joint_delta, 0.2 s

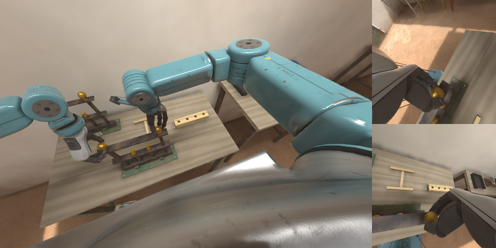R joints 85 12 -94 102 74 -97 131, 380 -6 296, -33 23 -91, 67 -62 -41, 24, tips 13 24 124, 20 64 126, 3 63 125. L joints 86 48 -95 116 94 -89 -132, 374 208 298, 37 -19 -91, 87 -27 41, 25, tips 16 -25 124, 20 -65 126, 4 -65 125. Torso joints 424. Base. Head -21 57. Camera 100 -24 727, 51 -19 -84, -35 -94 0

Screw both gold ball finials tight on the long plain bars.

R500499500498502499503486t502504499i500498499m500499500 L500499499500499498496487t499496499i500502499m500501500 B500500500 E500500
